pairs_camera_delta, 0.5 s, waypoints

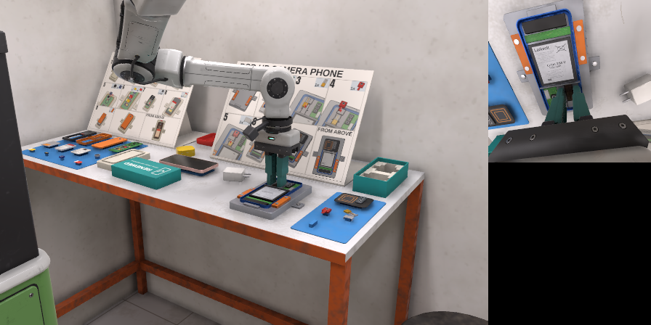R 77 41 1126, 1 95 32, -82 -17 54, 17. Base. Camera 432, -1 -95 -32

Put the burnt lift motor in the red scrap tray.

position x=+0 y=+1 z=+0 rotation rx=-0.1 ry=+0.0 rz=+0.0 grip=-17 | base forward=+0 left=+0 turn_left=+0.0
